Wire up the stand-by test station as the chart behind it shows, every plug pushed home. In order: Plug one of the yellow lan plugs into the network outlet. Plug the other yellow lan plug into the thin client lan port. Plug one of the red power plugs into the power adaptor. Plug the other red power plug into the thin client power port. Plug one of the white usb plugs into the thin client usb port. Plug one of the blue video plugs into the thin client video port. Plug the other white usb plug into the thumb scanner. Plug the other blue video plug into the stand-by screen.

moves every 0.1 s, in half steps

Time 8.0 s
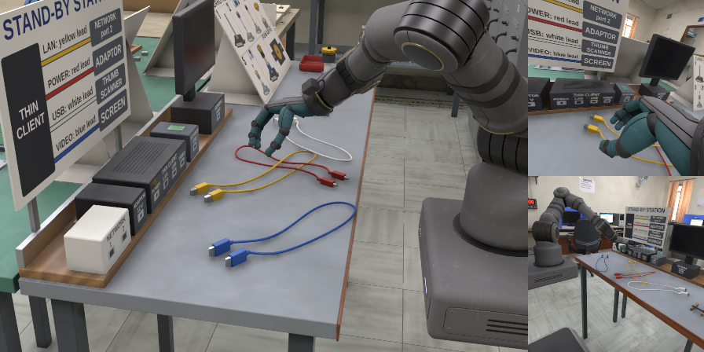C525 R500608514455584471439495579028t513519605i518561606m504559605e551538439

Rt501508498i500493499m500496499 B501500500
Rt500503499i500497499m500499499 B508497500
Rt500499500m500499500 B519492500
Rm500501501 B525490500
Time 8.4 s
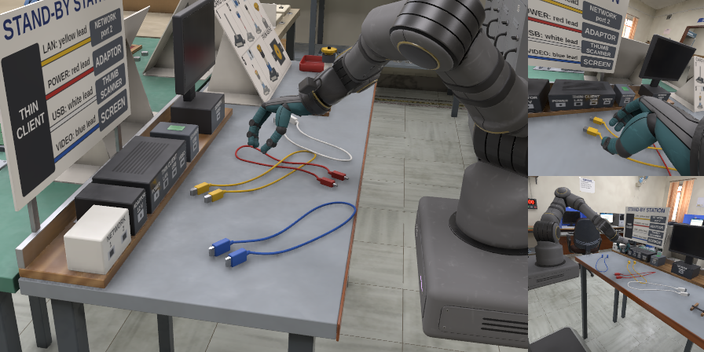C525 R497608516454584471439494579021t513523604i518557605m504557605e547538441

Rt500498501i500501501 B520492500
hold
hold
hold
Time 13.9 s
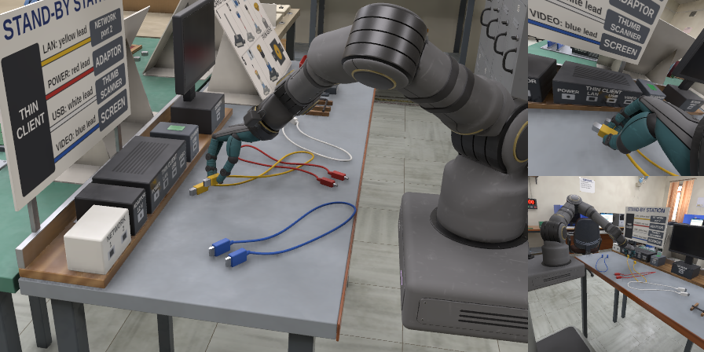C525 R479622513469590470432501574008t512528605i517548606m504549605e536546444

R494446462458522485500m500497499e537454503
R493454458456522484500e530466502
R494462453456522484500e523476500
R494470449454522485500e518484498
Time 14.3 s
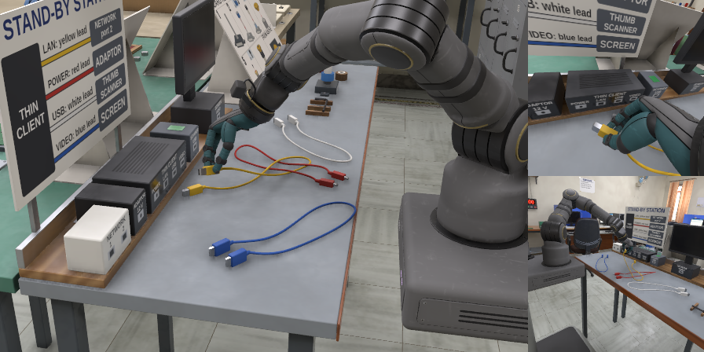C525 R478614506471584453442524578008t512528605i517548606m504550605e541540444

R493476445454524485500
R494484443453524483500
R493488439453524483500
R493492434453524483500
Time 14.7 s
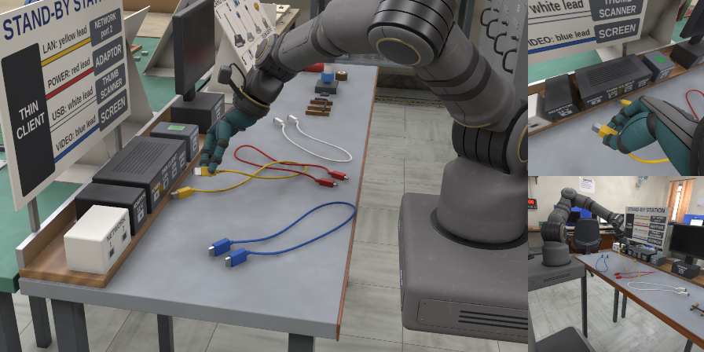C525 R477611496471573438455547576008t512528605i517548606m504550605e543538444

R492496431456522484500
R493500428456522484500
R494504430456522484500e502500495
R492506433454524485500
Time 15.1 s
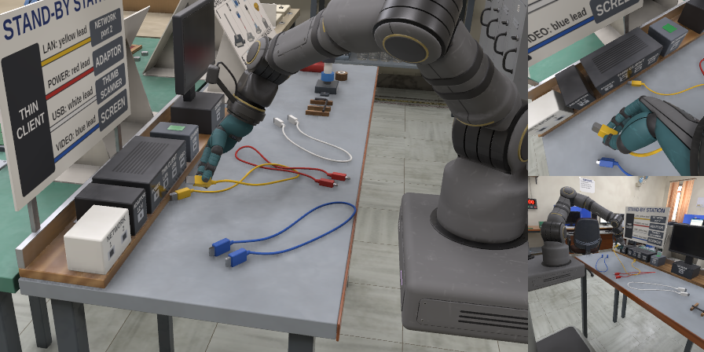C525 R476611485468559426469567567008t512528605i517548606m504550605e544537443

R493508434454524485500
R494508438454524485500
R496510442454522485500
R495512446454522485500
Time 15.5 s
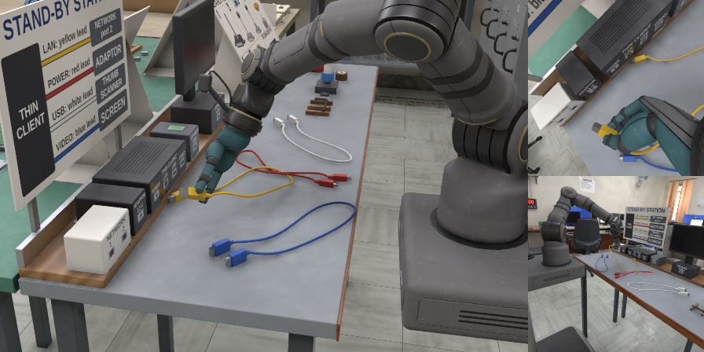C525 R475612475462542418483584551008t512528604i517548606m504550605e544537444

R494516449454522485500
R496518453454522485500e486508509
R495520457454524485500e482512509
R496524459456522484500
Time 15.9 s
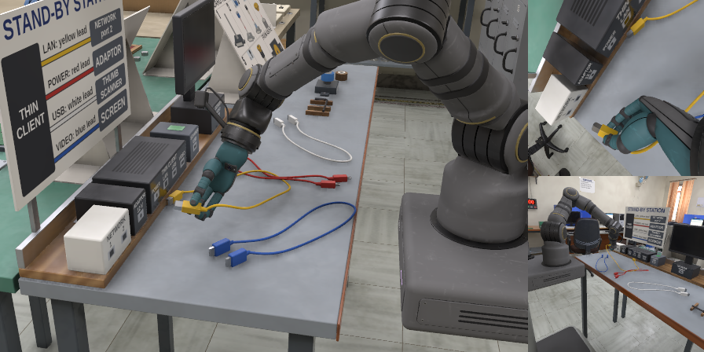C525 R474614467454525415495595531008t512528604i517548606m504550605e542538446

R491530465456522484500
R489536470456522484500t504514495m500496498
R484542478461520487500
R480544486468516488500
